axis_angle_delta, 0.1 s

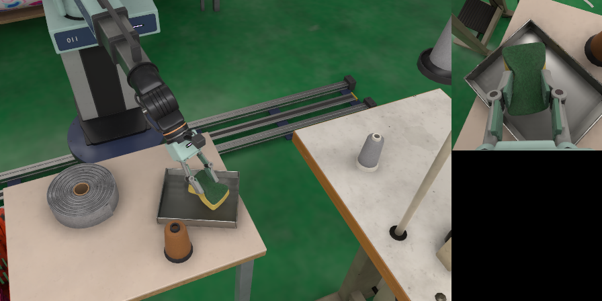R 805 150 65, 61 26 -75, 39 -92 0, 37. Camera 1440 -46 941, -61 24 -75, 36 93 0

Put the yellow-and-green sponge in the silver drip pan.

position: -0.1 -0.7 -2.4; rotation: 0.06 -0.07 -1.00 0.5; gripper: 3.5
